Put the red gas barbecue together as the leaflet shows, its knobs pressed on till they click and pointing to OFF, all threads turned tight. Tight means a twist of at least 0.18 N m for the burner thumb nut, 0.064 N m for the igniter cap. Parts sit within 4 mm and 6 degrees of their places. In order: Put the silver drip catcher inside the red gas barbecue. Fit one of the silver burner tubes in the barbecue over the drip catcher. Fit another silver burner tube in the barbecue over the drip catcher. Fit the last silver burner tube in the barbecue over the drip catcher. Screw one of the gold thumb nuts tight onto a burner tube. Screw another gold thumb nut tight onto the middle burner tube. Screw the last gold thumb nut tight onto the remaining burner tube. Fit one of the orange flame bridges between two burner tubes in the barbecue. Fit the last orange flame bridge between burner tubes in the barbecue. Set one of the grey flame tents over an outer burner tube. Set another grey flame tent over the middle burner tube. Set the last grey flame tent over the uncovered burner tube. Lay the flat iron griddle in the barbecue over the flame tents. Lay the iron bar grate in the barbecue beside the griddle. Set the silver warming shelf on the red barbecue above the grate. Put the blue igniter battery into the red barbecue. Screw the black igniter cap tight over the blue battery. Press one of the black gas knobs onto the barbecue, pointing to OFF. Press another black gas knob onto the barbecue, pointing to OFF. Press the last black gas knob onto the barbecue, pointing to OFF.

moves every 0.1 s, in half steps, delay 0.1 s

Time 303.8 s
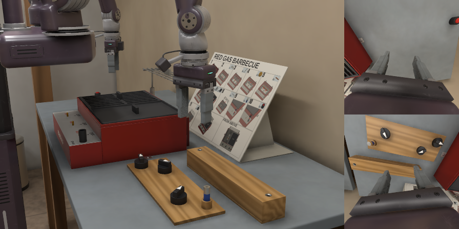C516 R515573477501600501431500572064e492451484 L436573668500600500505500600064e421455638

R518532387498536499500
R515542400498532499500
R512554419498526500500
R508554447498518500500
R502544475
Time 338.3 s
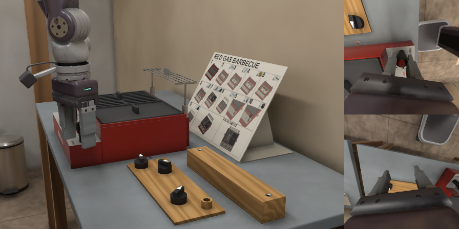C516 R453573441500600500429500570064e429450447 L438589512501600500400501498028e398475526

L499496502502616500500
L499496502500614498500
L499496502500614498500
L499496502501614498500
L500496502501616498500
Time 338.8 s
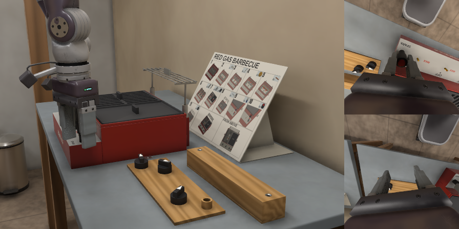C516 R453573441500600500429500570064e429450447 L438589512501600499453501588028e398475526

L500496502502616500500
L500496502500614500500
Re504502499 L500496500500614498500e494504501
L500496500501614498500
L500496500500616498500
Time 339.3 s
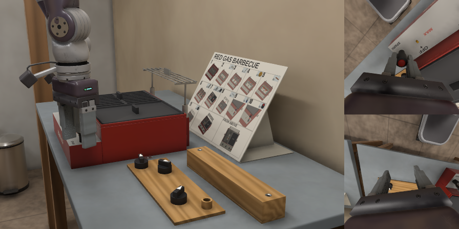C516 R453573441500600500429500570064e430450447 L438589512501600500556500583028e398476526

L500496500500616498500
L500496500501614498500
L500496500500614498500
L498496500500616498500
L498496500501616498500
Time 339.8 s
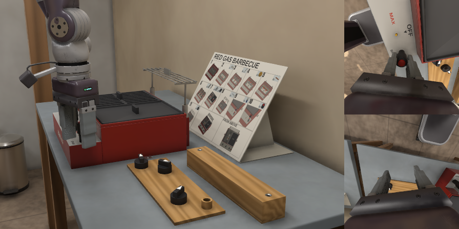C516 R453573441500600500429500570064e430450447 L438589512500600499599499488028e398476526

L498496500500614498500
L498496500500614498500
L498496500500610498500
L498496500500582498500
L498496500500554498500
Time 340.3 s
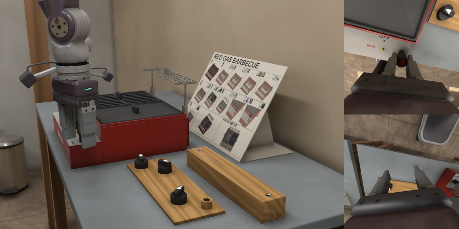C516 R453573441500600500429500570064e430450447 L438589512501600500539499408028e398476526

L498496500500540498500
L498496500500538498500
L498494500500538500500
L498494500500534500500
L498494500500522498500
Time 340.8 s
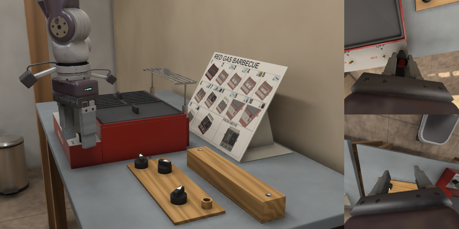C516 R453573441500600500429500570064e430450447 L438589512501600500501500400028e398476526

L498494500500502498510
L498494500500458500509
L494498501500416500500
L497500503500398500500
L499500502498394500500
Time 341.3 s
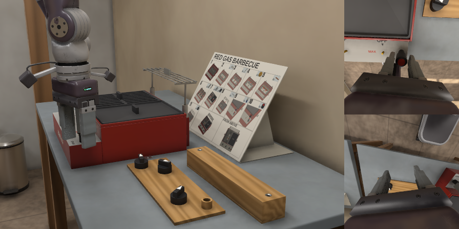C516 R453573441500600500429500570064e430450447 L438588512501600500536499407037e398475526

L498498500498394500500
L496498501500396500500
L496498501500396500500
L496498501500396500500
L498498500500394500500
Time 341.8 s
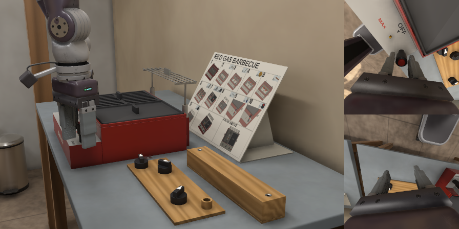C516 R453573441500600500429500570064e430450447 L438588512501600500598499480037e398475526

L498498500498394500500
L498498500498396500500
L499498502500396500500
L496498501500396500500
L496498501498402500500
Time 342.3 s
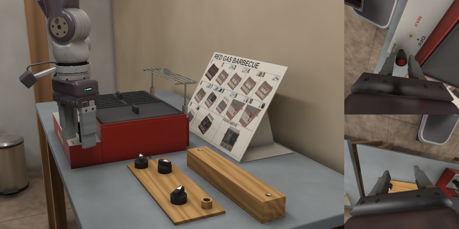C516 R453573441500600500429500570064e430450447 L438588512501600500570499571037e398475526

L498498500498438500500
hold
L496498501500498500500
hold
hold
L499498502500544500488
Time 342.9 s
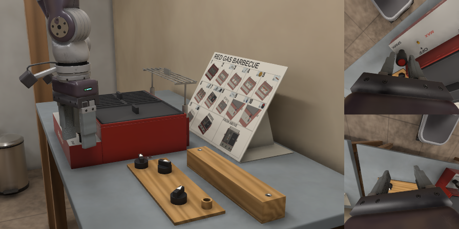C516 R453573441500600500429500570064e430450447 L438588512501600499539500592037e398475526

L499498502500588500500
L498498500500604500500
L498498500500606500500
L499498502500606498500
L499498502500604498500
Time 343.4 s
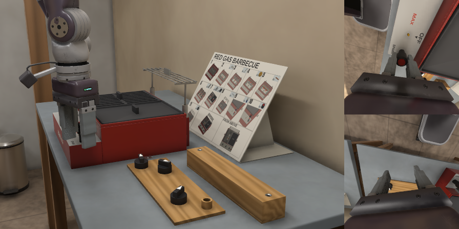C516 R453573441500600500429500570064e430450447 L438588512501600499590500543028e398475526

L499498502502604500500
L499498502501600498500
L498498500500496500500
hold
hold
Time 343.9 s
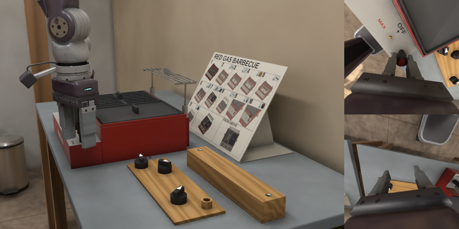C516 R453573441500600500429500570064e430450447 L438588512501600500598499478028e398475526

hold
hold
L498498500500502500494
L498498500500504500500
L498498500500516500500
L498498500500528500500
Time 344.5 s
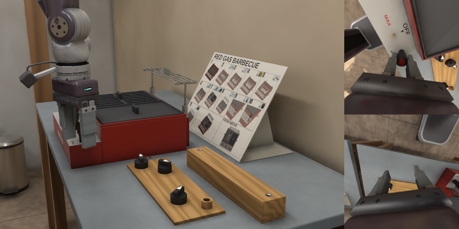C516 R453573441500600500429500570064e430450447 L438588512501600500599499485028e398475526

L498498500500532500500
L498498500500530500500
L498498500500518500500
hold
hold
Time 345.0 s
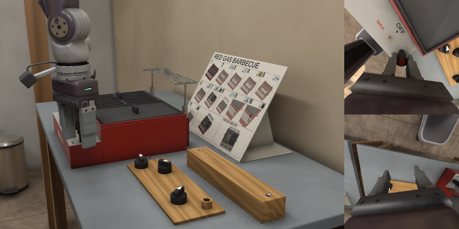C516 R453573441500600500429500570064e430450447 L438588512501600500593499463028e398475526

R508502523500490500500 L498498500500502500510
R520508549498478500500 L498494500
R532514575498466500500 L499476502
R543518595500458500500 L495456505500500500526
R546520606502452500500 L490442519500496502500
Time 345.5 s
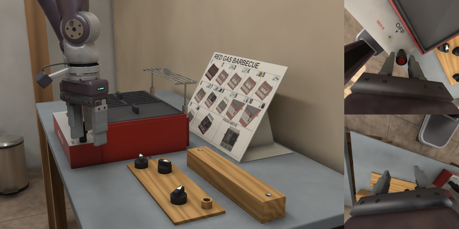C516 R459576453499600499417500555064e435454458 L438585512501600500593499462052e397471527

R545520611501450498500 L480438538500490502500
R547520610501448498500 L469456569500480500500
R547522610502446500500 L459478596500472500500
R547526610502446500500 L454492610500466502500
R545530604502450500500 L453496612500464502500
